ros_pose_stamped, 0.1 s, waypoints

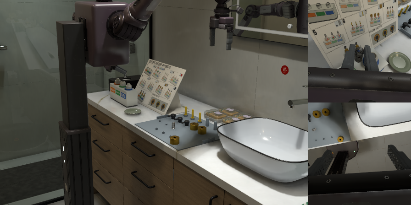R 461 -317 498, 0 0 -100, 0 -100 0, 110. L 373 585 209, 74 -49 -46, -56 -83 -1, 17. Base. Camera -519 -1685 746, 42 86 -29, 90 -44 0
right_pose: {position: {x: 0.4607, y: -0.3171, z: 0.4983}, orientation: {x: 1.000, y: 0.000, z: -0.001, w: 0.000}}
right_gripper: {position: 0.1100}
left_pose: {position: {x: 0.3731, y: 0.5852, z: 0.2092}, orientation: {x: 0.816, y: -0.253, z: 0.499, w: 0.146}}
left_gripper: {position: 0.0167}
base: {forward: 0.0000, left: 0.0000, turn_left: 0.000}

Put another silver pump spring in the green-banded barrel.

right_pose: {position: {x: 0.4599, y: -0.3169, z: 0.4990}, orientation: {x: 1.000, y: 0.000, z: 0.000, w: 0.000}}
left_pose: {position: {x: 0.3720, y: 0.5882, z: 0.2134}, orientation: {x: 0.806, y: -0.242, z: 0.518, w: 0.152}}
left_gripper: {position: 0.0149}
base: {forward: -0.0003, left: 0.0004, turn_left: 0.000}
